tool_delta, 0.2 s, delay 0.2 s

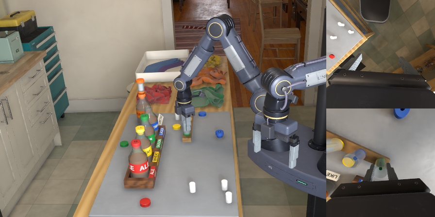R 31 889 1645, 0 100 0, 40 0 -92, 33. L 263 640 972, 0 100 0, 63 0 -78, 110. Base. Camera 1829, -4 43 90, 100 9 0

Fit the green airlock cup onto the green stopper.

R487500443500500500484 L500500500500500500500 B500500500
